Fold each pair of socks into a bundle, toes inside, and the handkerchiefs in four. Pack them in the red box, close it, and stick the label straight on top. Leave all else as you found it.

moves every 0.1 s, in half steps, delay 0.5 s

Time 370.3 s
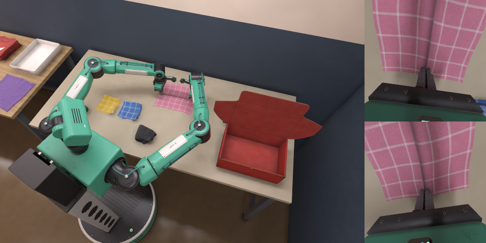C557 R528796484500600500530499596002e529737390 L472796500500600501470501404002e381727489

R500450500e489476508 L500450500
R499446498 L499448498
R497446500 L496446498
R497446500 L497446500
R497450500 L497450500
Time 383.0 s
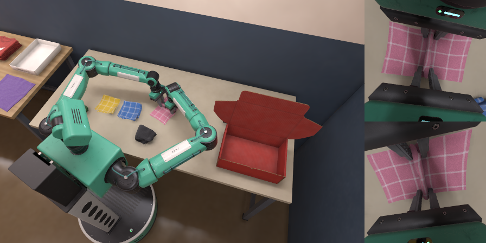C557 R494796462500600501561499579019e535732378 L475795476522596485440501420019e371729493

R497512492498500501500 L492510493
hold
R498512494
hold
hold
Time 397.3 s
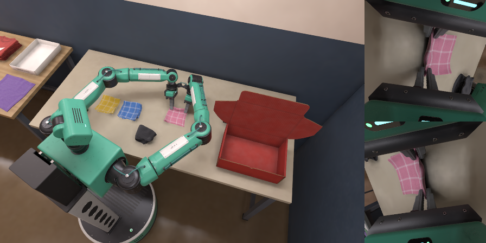C557 R514794459476588459526547584014e530739389 L491793467499587451474453416015e399737481

R505492524 L505492524
R509492538 L510492537
R509494546 L512494543
R507496530 L506496531
hold
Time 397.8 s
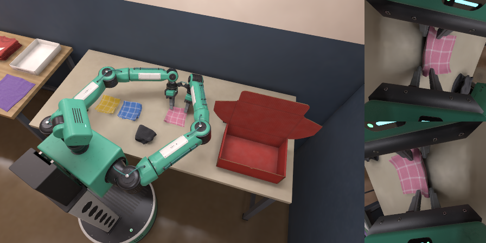C557 R514793460476588459526547584022e529739390 L491792468499587451474453416022e399737480

L496496498502500499500
L498496497
R497492500e492494506 L498494501
R498470501506500498500e498478501 L500472503505500496500
R498444504512500496500 L500448503510498493500e490462503
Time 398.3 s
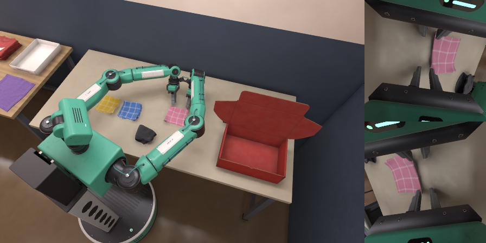C557 R517792469476588458526547584022e522739399 L494791477499587451474453416022e404739477

R498438501514500495500 L496438501513498490500
R498446501512500496500 L494444502511498492504
R498462501511504494500 L486452505512498493500
R499474498508508494503 L475458506512500496507
R498480494507508492500 L456458508512500496500
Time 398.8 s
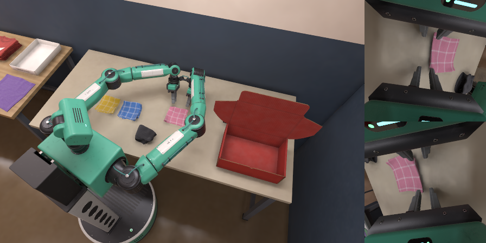C557 R517788470477589461526544586022e522737398 L494787477501589454473456414022e404737477

R496480491507508492503 L437460510512500496504e436460528
R494482489507508492500 L421462514512500496500e420458530
R496484488507508492500 L411464514512500496504e413464530
R496486488507508492500 L406468515512500496500e406472528
R495488486507508492504 L404472515510500497503e404474522
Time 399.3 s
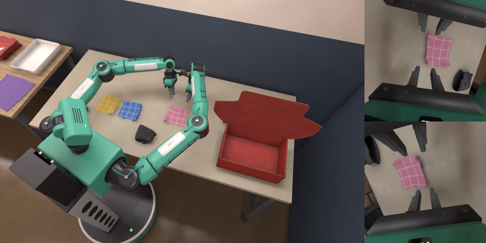C557 R518777470480594471532534589025e526730393 L491774478507593464472468410029e396726481

R494490485504508492500 L406478515510500497500
R496490485504510492503 L410484513512502499505
R495492486504518492500 L414488512510502500500
R491492484504526492503 L416492511507500500505e424494505
R487492482504528492500e508488481 L416492508506500501500e426494501
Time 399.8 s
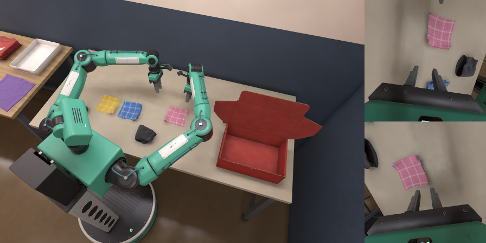C557 R517773467486597478540526588030e529726386 L469764482511596476471480406040e372715489

R484492482504530492504e507486480 L414492509507500502505e427498500
R482492483505530494500 L414492509507500502500e426502498
R480494483504530495503 L413494508507500502505e424504495
R478494481502530493500 L412494509507502502500e423506490
R477494482504530492503 L412494509507502502505e423510488
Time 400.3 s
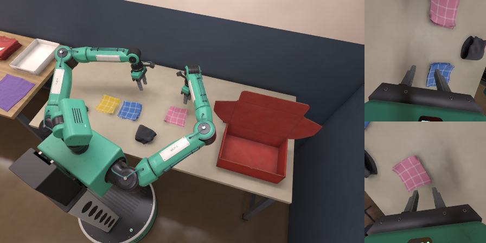C557 R515771463490598484556518581036e533724380 L445761486513598485471489405050e347711492

R480494483504530492500 L412496509507500502500e425514486
R482496483502530493504 L413496508506500501505e425516484
R481498484502530493500 L414496509504500502500e426518481
R482498486502530493503 L416496511505500504504e429520478
R485498486504530495500 L418498511e430524477
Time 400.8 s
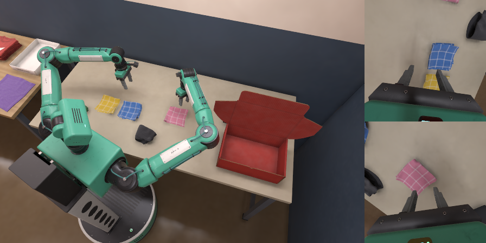C557 R510770459494599491577511562046e535720374 L422760488511599491470495405065e325711490

R488500487503530498503 L420500510501500502503e434526475
R488500487502530499500 L419500508501500502500
R488502487502530499503 L419502508501500502503
R488504487502532499500 L418504511
R489506488502532499504 L420504513501500502504
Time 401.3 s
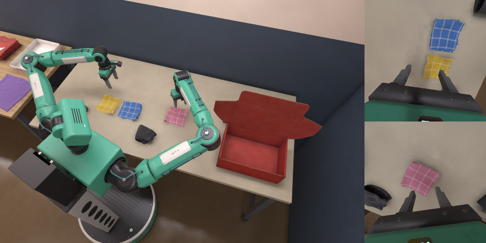C557 R505769455498600495592503538053e536717370 L398759491510599497470500404074e303715485

R490506490502530499500 L421504512
R490506490502530499503 L420506510500500503503
R490508490502530499500 L420508510
R492510489502530499503e499494496 L421510512500500500503
R493510490502530499500e499492496 L422510513
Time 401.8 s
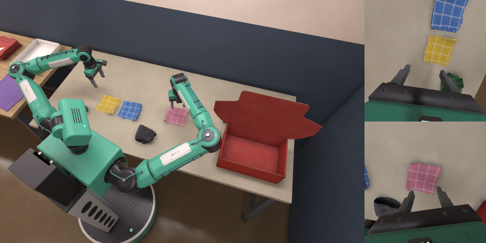C557 R502770452499600498600501509063e537716367 L376760495510599497471500404084e284724476

R491508492502528499500 L428508511501500502500
R495506494500518500500 L456504505
hold
hold
hold
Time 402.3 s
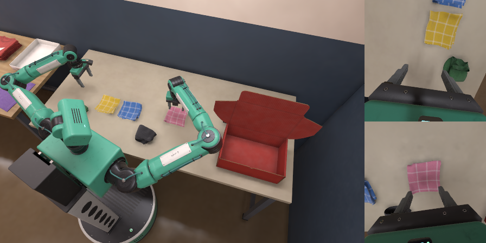C557 R499773450500600500598500481069e537715366 L354763498509600497471500404090e269736466

hold
hold
R500498497
R502498496 L503498498
hold
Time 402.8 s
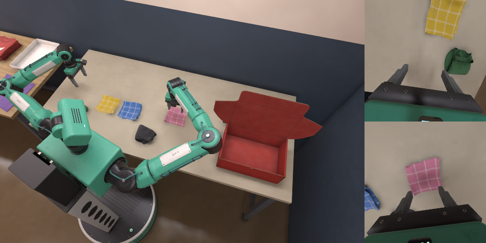C557 R499774450500600500595500470069e537715365 L346764500509600497471500404090e264740460

L502496496
hold
L500498497
R502518503
R507548512
R510568517
R510566517e500528520
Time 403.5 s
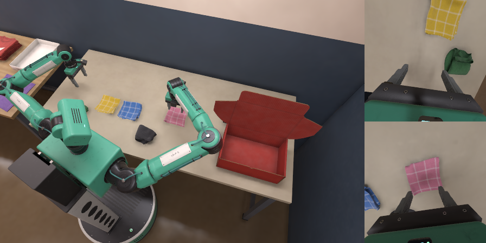C557 R499774449500600500596500470069e537715365 L347764500508600497471500404090e264740460

R508556514
R504544509
R502536503
R503526500
R500520497
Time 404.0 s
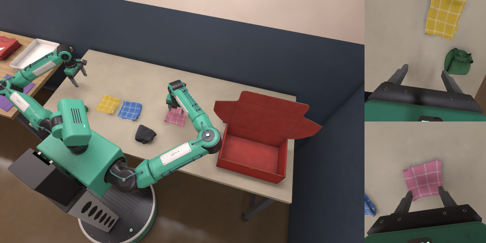C557 R500783452500600499596500471069e537719368 L347764500509600497471500404090e264740460

R500514497
R500508497
hold
hold
R500510497
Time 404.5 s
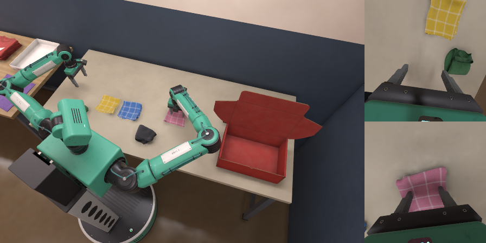C557 R501795455500600499596500471069e538724371 L347764500509600497471500404090e264740460

R500510497501500502495
R498510497
R494510499500500503492
R493510500
R492510499500500503495
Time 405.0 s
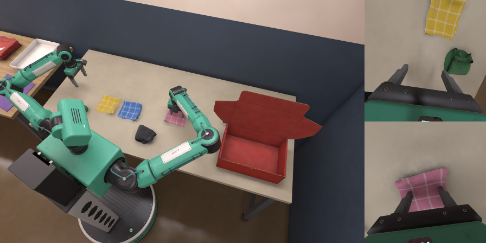C557 R501796455501600500596499471069e538725371 L347764499509600497471500404090e264740460

R493510498
R493510498501500504494
R492510499
R492510499500500503494
R492510499
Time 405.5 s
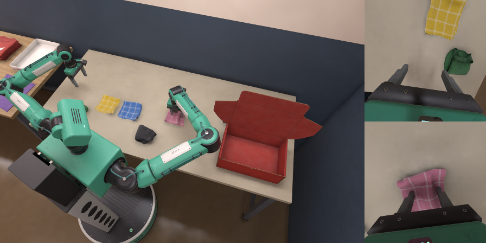C557 R500796455501600500596499471054e537725372 L347764499509600497471500404090e264740460

R492510499500500503494
R492510499
R492510499500500503494
R492510499
R492510499501500502494e498498504
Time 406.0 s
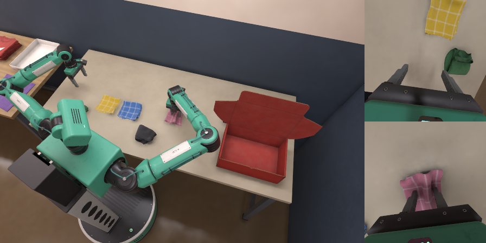C557 R499796456501600500596499470042e537725373 L347764499509600497471500404090e264740461

R492512499
R492512499500500503494
R492512499
R492512499500500503493
R492512499
